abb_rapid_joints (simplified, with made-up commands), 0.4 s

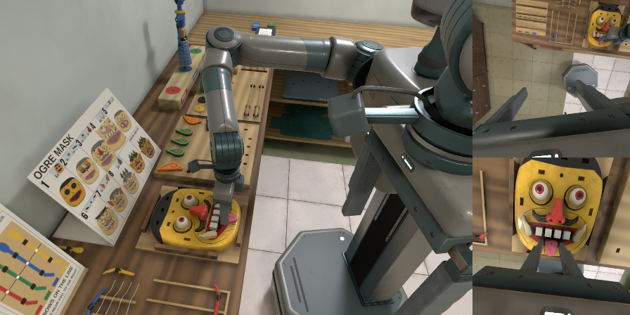R joints 97 10 -108 104 -88 72 -72, 517 42 40, 1 0 -100, -26 -96 0, 41. L joints 6 130 20 107 137 -99 27, 376 435 468, 0 0 -100, 0 -100 0, 128. Torso joints 672. Base. Camera 564 604 795, -9 -73 -68, -99 11 2
T_ROB_R: MoveAbsJ [96.7,9.8,-108.3,104.1,-88.1,71.6,-71.7], v10, fine, tool0;
T_ROB_R: g_MoveTo 41.5;
T_ROB_L: MoveAbsJ [6.4,130.0,20.4,107.3,136.8,-99.3,26.7], v10, fine, tool0;
T_ROB_L: g_MoveTo 128.0;
Set_torso [671.5];
Set_base [0.0,0.0,0.0];

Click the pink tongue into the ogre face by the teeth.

T_ROB_R: MoveAbsJ [96.8,9.9,-108.2,104.2,-87.9,71.8,-71.7], v10, fine, tool0;
T_ROB_R: g_MoveTo 6.5;
Set_base [-0.1,-0.1,0.0];
